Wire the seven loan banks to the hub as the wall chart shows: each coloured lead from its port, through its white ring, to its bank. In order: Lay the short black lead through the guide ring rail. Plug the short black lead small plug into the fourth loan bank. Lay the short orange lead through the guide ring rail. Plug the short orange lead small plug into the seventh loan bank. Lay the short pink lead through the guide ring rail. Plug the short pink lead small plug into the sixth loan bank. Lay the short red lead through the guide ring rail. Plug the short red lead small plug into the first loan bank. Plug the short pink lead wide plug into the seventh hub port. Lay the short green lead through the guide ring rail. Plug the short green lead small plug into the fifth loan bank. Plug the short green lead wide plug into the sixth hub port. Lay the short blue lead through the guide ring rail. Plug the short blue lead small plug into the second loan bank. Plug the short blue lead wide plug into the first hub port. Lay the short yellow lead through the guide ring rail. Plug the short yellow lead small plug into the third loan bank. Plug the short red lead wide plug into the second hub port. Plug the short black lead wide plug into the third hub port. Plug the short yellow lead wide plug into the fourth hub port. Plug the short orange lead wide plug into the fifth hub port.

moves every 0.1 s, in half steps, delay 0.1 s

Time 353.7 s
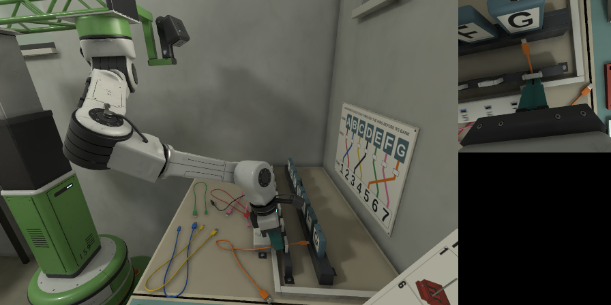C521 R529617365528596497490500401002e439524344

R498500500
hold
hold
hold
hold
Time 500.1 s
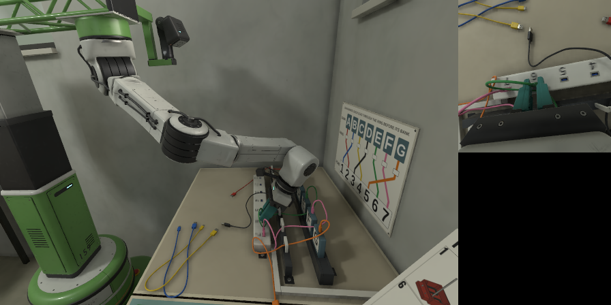C521 R522616395452587506512500599014e472535369

hold
hold
R500502500500500500510
R500502500500500500509
hold
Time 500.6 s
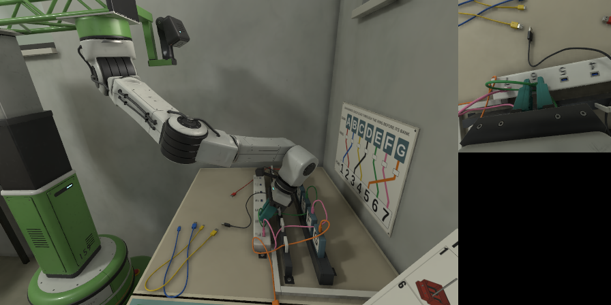C521 R522616395452588506512500599016e472535369

hold
hold
hold
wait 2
R516470498500500498500e512478497
R530444496e518464497
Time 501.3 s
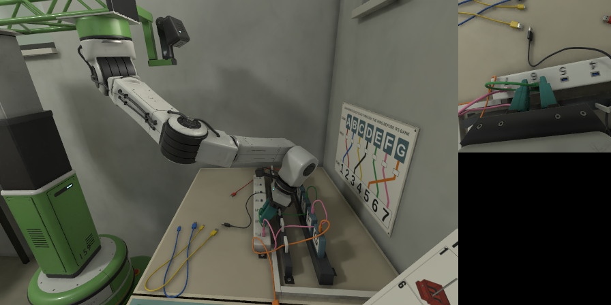C521 R522616395452588506512500599023e473534369

R524452498e512472499
Re504490501
hold
hold
R502500500
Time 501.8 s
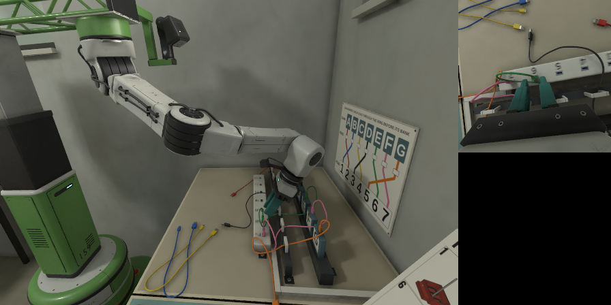C521 R526609395453588506512500599023e475530369

R506500499 B498500500
R510500499 B495500500
R514498498 B492500500
R522500498 B489500500
R526500497 B488500500
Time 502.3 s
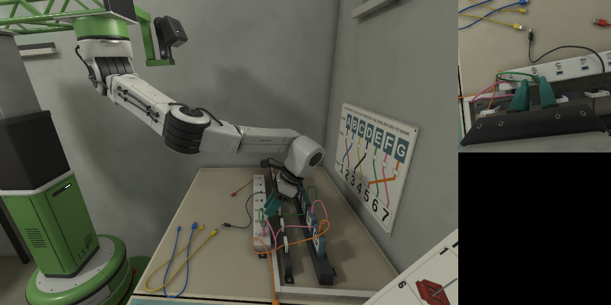C521 R526609395453588506512500599023e474530371

R526500497 B487501500
R524500498 B487501500
R520498499 B489500500
R518498497 B492500500
R512500499 B495500500
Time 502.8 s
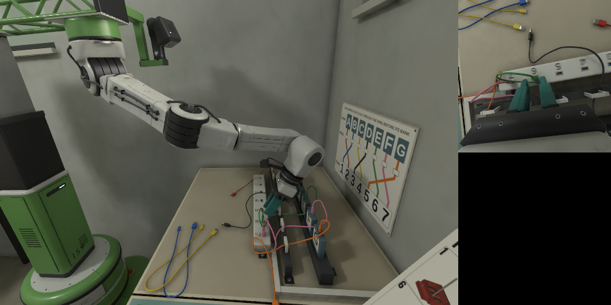C521 R526609395453588506512500599023e473529379

R504500501
hold
hold
hold
hold
R512454497498510484497
